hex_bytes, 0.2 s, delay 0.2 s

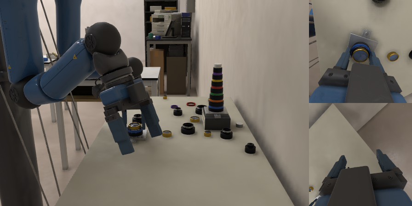R -31 273 620, 35 91 -24, -56 0 -83, 94. L -82 438 1117, 0 100 0, 100 0 7, 59. Base. Camera 480, 0 30 95, 100 1 0

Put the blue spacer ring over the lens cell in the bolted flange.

800800800800800800000800800800800800800371800800800
